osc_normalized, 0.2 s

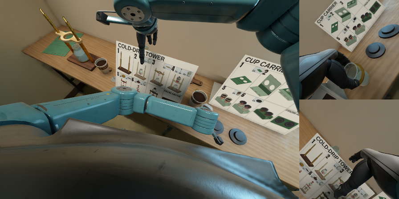R 462 90 1082, 0 0 -100, 99 -12 0, 96, tips 15 -12 123, 21 104 125, 4 106 125. L 319 -202 847, 0 0 -100, -87 50 0, 52, tips 15 -12 124, 21 -79 125, 4 -79 125. Base. Camera 126 12 1350, 43 9 -90, 20 -98 0

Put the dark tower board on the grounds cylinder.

[0.002, -0.134, 0.056, 0.000, 0.000, 0.028, -1.00, 0.000, 0.000, 0.000, 0.000, 0.000, 0.000, 0.000, 0.000, 0.000, 0.000, 0.000, 0.073, 0.000, 0.000, 0.000, 0.22, 0.000, 0.000, 0.000, 0.000, 0.000, 0.000, 0.000, 0.000, 0.000, 0.000, 0.000, 0.000]
